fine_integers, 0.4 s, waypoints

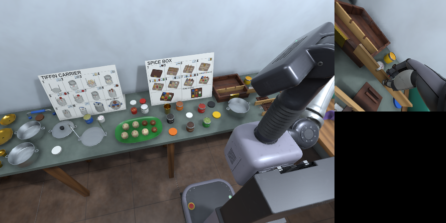R 534 -418 89, 2 0 -100, 100 1 2, 1, tips 12 33 105, 20 47 105, 5 47 106, -8 35 48. Base. Camera -171 339 916, 61 -11 -78, -20 -98 -2
53393,-41829,8898,22040,22160,291,122,1245,3308,10477,1975,4699,10514,520,4682,10588,-844,3468,4763,0,0,0

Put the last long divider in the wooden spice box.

59477,-34148,11575,21374,21496,1932,0,1368,4706,9977,1836,4058,10291,469,3966,10265,-843,3572,4654,17,0,3
